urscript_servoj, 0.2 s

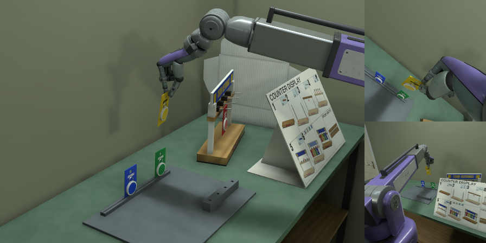R joints -15 100 167 -8 -61 14, 786 195 292, 5 2 -100, 100 6 5, 0, tips 15 42 122, 17 54 121, 6 34 77, -8 29 68, -17 31 61. Torso joints 694. Base. Camera 79 1247 697, 50 -79 -36, -84 -54 2
servoj([-0.2658, 1.7467, 0.167, -0.1333, -1.0569, 0.2395])
rq_move(255)
set_thumb([0.015, 0.042, 0.122])
set_index([0.017, 0.054, 0.121])
set_middle([0.006, 0.034, 0.077])
set_ring([-0.008, 0.029, 0.068])
set_little([-0.017, 0.031, 0.061])
set_torso([0.694])
set_base([0.000, 0.000, 0.0000])

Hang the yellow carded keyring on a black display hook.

servoj([-0.1855, 1.7857, 0.147, -0.0602, -1.0681, 0.1279])
rq_move(254)
set_thumb([0.016, 0.050, 0.119])
set_index([0.018, 0.050, 0.120])
set_middle([0.006, 0.033, 0.076])
set_ring([-0.008, 0.029, 0.067])
set_little([-0.016, 0.031, 0.061])
set_base([0.000, 0.000, 0.0004])
